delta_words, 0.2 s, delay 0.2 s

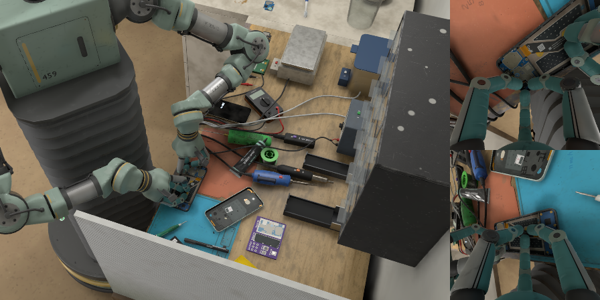R -107 1237 723, 64 73 24, -68 68 -26, 9, tips 0 -12 146, 11 6 147, -11 6 147. L -94 1247 821, -2 100 -6, -45 -6 -89, 12, tips 0 14 133, 12 -7 133, -12 -7 132. Base. Camera 1259, 1 82 58, 100 -1 0

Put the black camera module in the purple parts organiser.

R left 2 down 9 near 1 tipleft 1 open 13t500500500i502511503m497511503 L down 7 open 1t500500500i500500500m500500500 B500500500
